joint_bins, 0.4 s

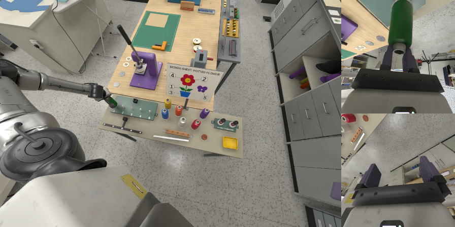R joints 132 71 -113 123 -69 98 -129, 384 -347 603, 0 0 -100, 0 -100 0, 94. L joints 61 94 -119 103 32 -41 124, 228 656 183, 13 41 -90, -95 30 0, 26. Torso joints 670. Base. Head 39 69. Camera 203 35 895, 28 23 -93, 63 -77 0

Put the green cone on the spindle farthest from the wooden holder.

128 128 128 128 128 128 128 255 120 113 121 114 117 137 149 58 128 128 128 128 128 128
